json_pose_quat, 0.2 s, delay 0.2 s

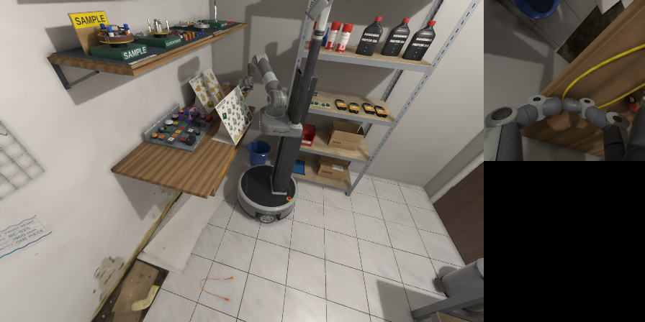R 290 -755 865, 20 -19 -96, 89 44 10, 0, tips 0 -15 157, 30 124 157, 0 7 160, -30 125 157. Base. Camera 268 1284 1689, 0 -75 -67, -100 -5 5
{"arm": {"position": [0.290, -0.755, 0.865], "rotation": [0.137, 0.528, 0.838, -0.027], "gripper": 0.000, "thumb": [0.000, -0.015, 0.157], "index": [0.030, 0.124, 0.157], "middle": [0.000, 0.007, 0.160], "ring": [-0.030, 0.125, 0.157]}, "base": [0.000, 0.000, 0.000]}

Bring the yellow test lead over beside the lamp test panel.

{"arm": {"position": [0.290, -0.754, 0.876], "rotation": [0.136, 0.528, 0.838, -0.026], "thumb": [0.000, -0.009, 0.158], "index": [0.030, 0.124, 0.158], "middle": [0.000, 0.002, 0.160], "ring": [-0.030, 0.124, 0.158]}}
